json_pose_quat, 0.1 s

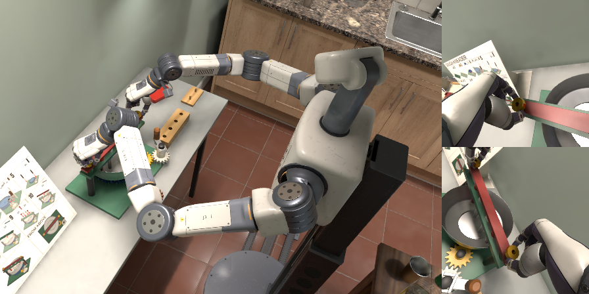R 671 -88 197, 0 0 -100, 81 59 0, 13, tips 15 27 124, 15 66 125, 7 45 63, -10 43 56, -22 42 51. L 686 182 197, 0 0 -100, -80 -59 0, 12, tips 15 -29 124, 16 -67 125, 6 -45 63, -10 -43 56, -22 -42 50. Base. Camera 154 828 1227, 14 -66 -74, -91 -38 17
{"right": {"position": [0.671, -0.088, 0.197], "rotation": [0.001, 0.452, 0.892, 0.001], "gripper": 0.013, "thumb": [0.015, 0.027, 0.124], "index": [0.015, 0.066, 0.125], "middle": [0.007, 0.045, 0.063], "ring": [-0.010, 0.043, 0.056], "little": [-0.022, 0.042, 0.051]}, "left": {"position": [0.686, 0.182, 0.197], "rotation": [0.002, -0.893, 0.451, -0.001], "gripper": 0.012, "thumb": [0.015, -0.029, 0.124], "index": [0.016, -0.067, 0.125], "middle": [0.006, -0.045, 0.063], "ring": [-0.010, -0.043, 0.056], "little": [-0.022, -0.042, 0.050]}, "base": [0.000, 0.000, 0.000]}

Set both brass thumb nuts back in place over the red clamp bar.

{"right": {"position": [0.671, -0.088, 0.196], "gripper": 0.012, "thumb": [0.015, 0.026, 0.124], "index": [0.015, 0.067, 0.125], "ring": [-0.011, 0.043, 0.056]}, "left": {"position": [0.686, 0.182, 0.196], "thumb": [0.015, -0.028, 0.124], "index": [0.016, -0.068, 0.125], "middle": [0.006, -0.044, 0.063], "little": [-0.021, -0.041, 0.051]}}
